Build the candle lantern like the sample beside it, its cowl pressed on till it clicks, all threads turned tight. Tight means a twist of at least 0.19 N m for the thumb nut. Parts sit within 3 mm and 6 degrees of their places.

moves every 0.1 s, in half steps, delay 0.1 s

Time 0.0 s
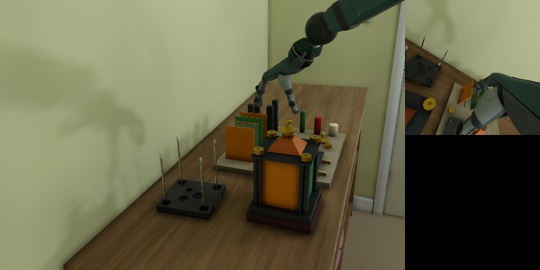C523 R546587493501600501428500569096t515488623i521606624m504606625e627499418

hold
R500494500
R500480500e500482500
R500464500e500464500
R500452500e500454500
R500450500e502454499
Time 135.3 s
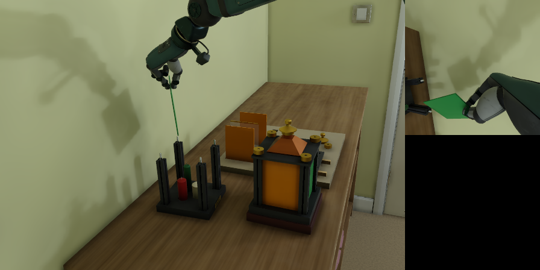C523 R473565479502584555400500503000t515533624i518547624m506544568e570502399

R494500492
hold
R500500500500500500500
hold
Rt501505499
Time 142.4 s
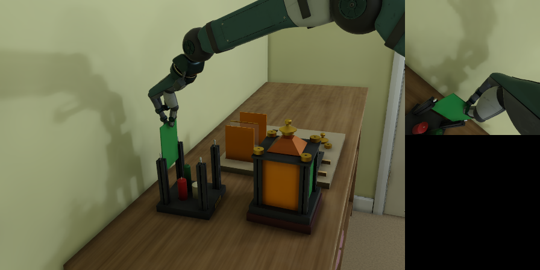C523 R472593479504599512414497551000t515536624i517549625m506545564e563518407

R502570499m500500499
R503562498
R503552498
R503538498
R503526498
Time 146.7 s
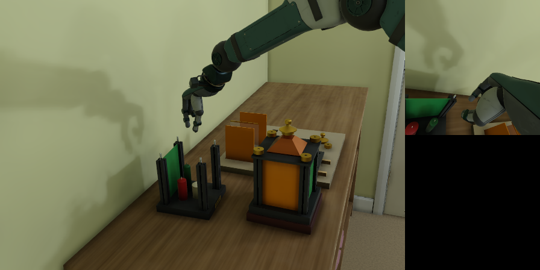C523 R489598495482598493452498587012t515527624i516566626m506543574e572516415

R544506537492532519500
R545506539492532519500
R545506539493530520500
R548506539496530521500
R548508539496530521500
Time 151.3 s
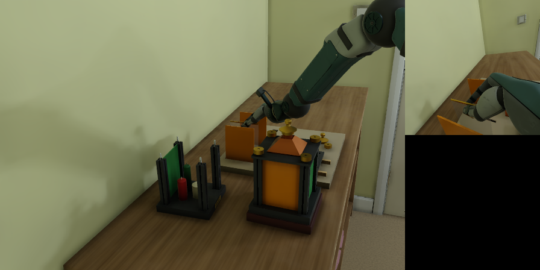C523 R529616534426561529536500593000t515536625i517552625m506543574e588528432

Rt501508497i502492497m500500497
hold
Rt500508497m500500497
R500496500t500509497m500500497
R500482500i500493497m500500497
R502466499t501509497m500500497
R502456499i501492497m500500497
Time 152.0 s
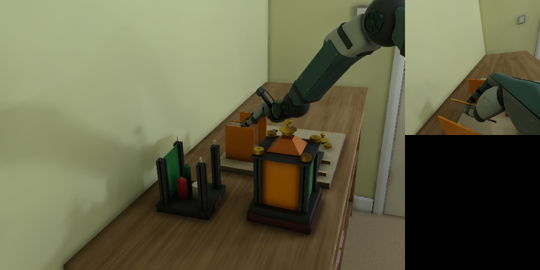C523 R529614534426561529536501593000t515537624i517551625m506544569e588525431

R500452500m500500497
R500456500
R500468500m500500497
R500482500
hold
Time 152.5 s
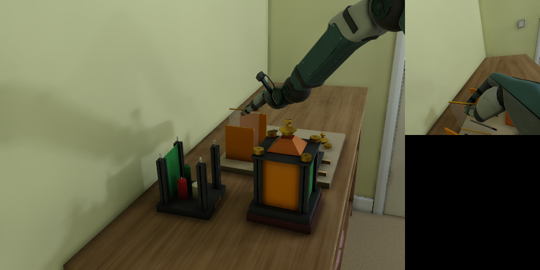C523 R529604534426561529537500593000t515537623i517551625m506544565e589519429

Rm500501498
hold
hold
R500472500t502507499i501494498
R500442497502498499500t502505499i500495498
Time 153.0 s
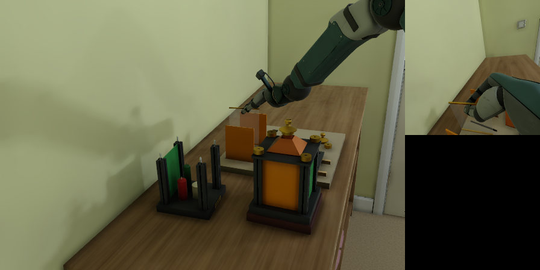C523 R529603534426561529536501593000t515537623i517551625m506545562e589518428

R497420492499496496500t502504499i500496498m500500501
R493414485497494492500i500496499m500500502
R486416475495490484500t502503499i501497499
R481426465492484476500m500499502
R474444459492480473500m500499502
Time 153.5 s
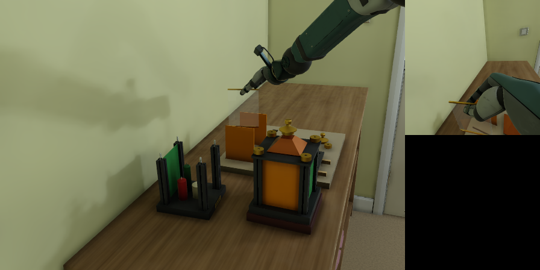C523 R528583530430568523531499595000t515537624i517551625m506545564e592505420

R473464458493478470500t501503499i500497499m500499502
R474480459493476470500m500500502
R474486459494474472500t501502499
R475488461497474472500
R475488461498472474500
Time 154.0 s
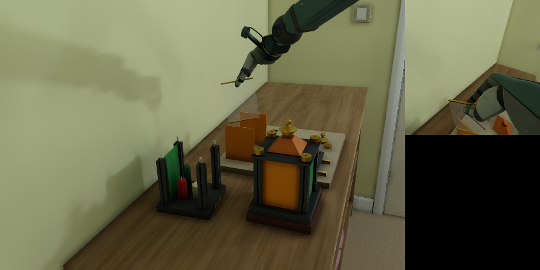C523 R522576519447585506510500599000t515537624i517551625m506544567e590501415

R476488463501472474500t501503500m500500501
R478490464501472474500
R478492464502470476500
R476492465503470478500t501504499
R479490466503470478500
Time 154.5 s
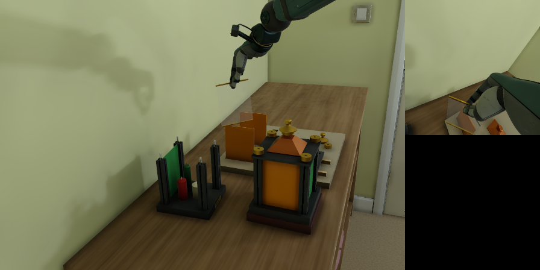C523 R517574509468595495484499599000t516536624i517551625m506544568e588499412

R480490467504470479500
R480490467507468480500
R480492467507468480500
R480492467508468481500
R480494467509468483500
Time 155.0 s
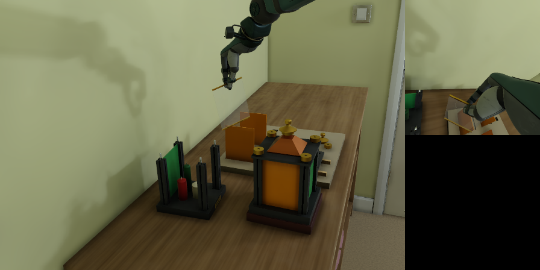C523 R513572501488599495456500590000t516537624i517552625m506544568e585498409

R481494469509468483500
R481492469511468484500
R483492468512468486500
R483492465512468486500
R482494466512468486500
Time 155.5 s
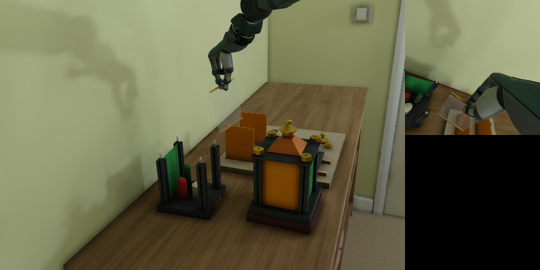C523 R509571493503600504432499573000t516537624i517552625m506544568e584495405

R483494468515468486500
R483494465516468488500
R485494464516468488500
R483492465517468489500
R483494465517468489500
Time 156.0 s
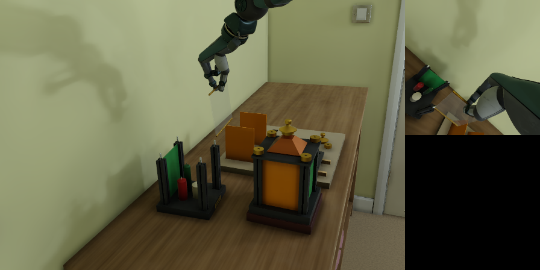C523 R506569484511597520414500550000t516537624i517552625m506544568e584492399

R483494465518470491500
R484494462520470493500
R484494459522470493500
R484494459522470493500
R482492461522472496500
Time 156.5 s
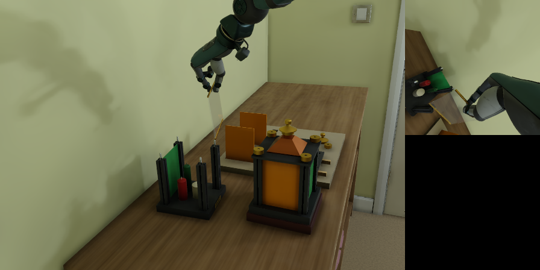C523 R501567476510590542403500524000t516537624i517552625m506544568e586487393

R484494462522474496500
R487494467518478497500
R492496476513486497500t499503499
R495498486507492500500
hold
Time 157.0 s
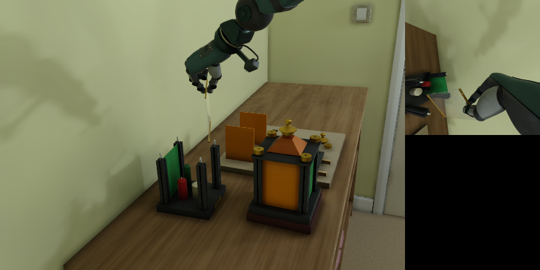C523 R498566468503582557400500505000t516537624i517551625m506544568e587484388

hold
hold
R498502501494506502500t500507498i501493497
R500504503486512505500t500508498i501491497m500500498
R501506504483518508500m500500497
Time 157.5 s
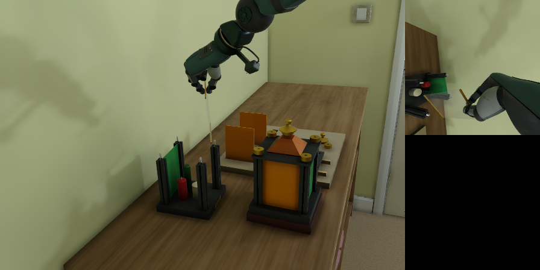C523 R498566468503584555400499507000t515537624i517551625m506544568e587485389

R501508504480520510500
R500508503478524511500t500509497m500500497
R498508504478524511500m500501498
R500508503480522510500
R500508503484520509500
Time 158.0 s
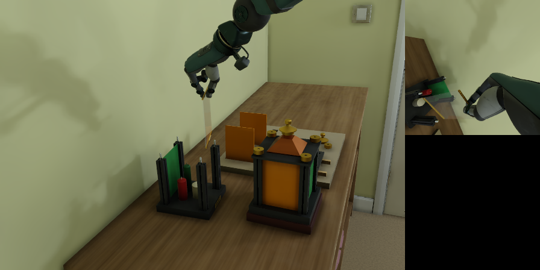C523 R498569468505593538404494528000t515537624i517551625m506545563e585486391

R501506502487516510500
R501504502490514507500
R501502502492510506500
R501502502494508505500
R501502502495506504500
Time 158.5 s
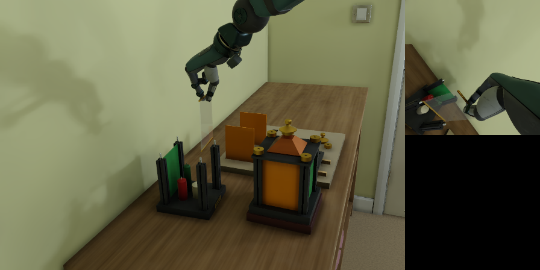C523 R498570469503596528409491541000t515538624i517551625m506545563e585487392

R501502502497506502500
hold
hold
hold
R502500499500500500500
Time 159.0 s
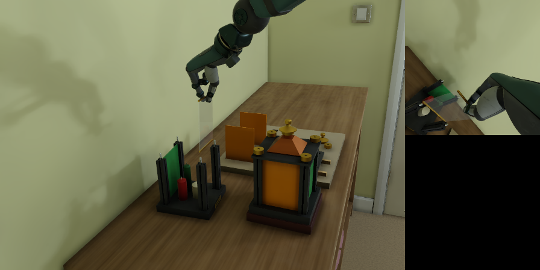C523 R498571469502597525411490544000t515538624i517551625m506545563e585487392

hold
hold
hold
R500504507503500500500
R501512512504498499500
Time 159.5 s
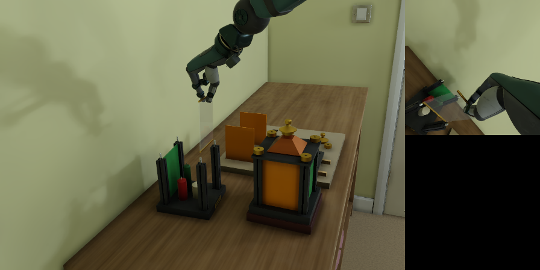C523 R498571469502597525411490544000t515538624i517551625m506545563e585487392

R502518509
R501520504t502508498i502491497m500500499
R501518502
R500516500
hold
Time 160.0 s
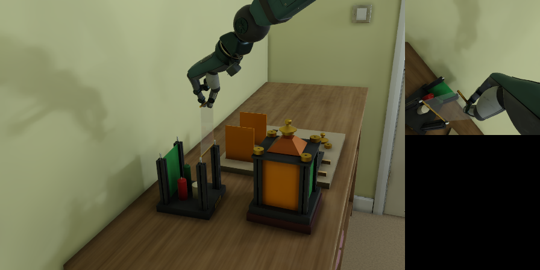C523 R498576471502596527410490543000t516537624i518550625m506545562e584489394

hold
R502500499
hold
hold
hold
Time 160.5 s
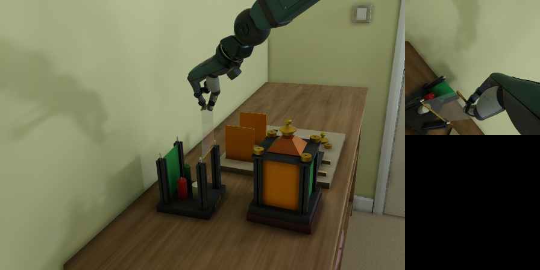C523 R498577471502596527410490543000t516537625i518550625m506545562e583489394

hold
hold
hold
R501496504497504502500
R503494508495508504500
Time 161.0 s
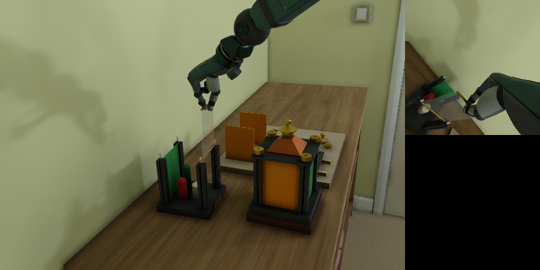C523 R498577471502596527410490543000t516537625i518550625m506545562e584489394

R503494508
hold
hold
hold
hold
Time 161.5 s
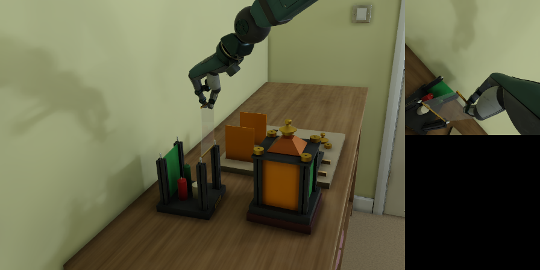C523 R499576472501597525412489546000t516537625i518550625m506545562e584489394

hold
hold
hold
hold
R499500498
